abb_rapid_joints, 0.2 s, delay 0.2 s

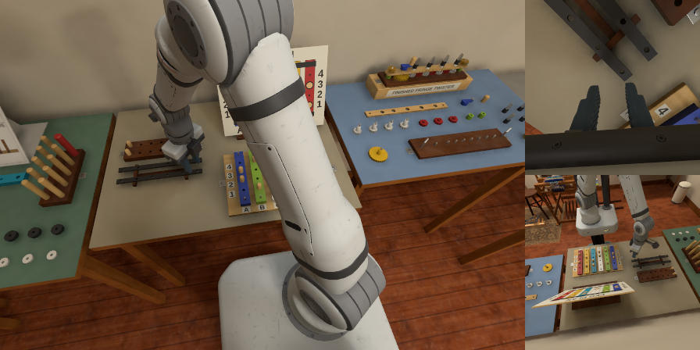R joints -34 29 113 0 38 -18, 467 270 65, 0 1 -100, 78 -63 0, 29. Torso joints 468. Base. Camera -6 138 675, 55 -9 -83, -16 -99 0
MoveAbsJ [-33.5,29.4,112.6,0.2,37.6,-17.9], vmax, fine, tool0;
g_MoveTo 28.5;
Set_torso [468.2];
Set_base [0.0,0.0,0.0];

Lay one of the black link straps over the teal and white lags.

MoveAbsJ [-37.0,32.4,107.0,0.4,40.3,-32.0], vmax, fine, tool0;
Set_base [-0.2,0.0,0.0];
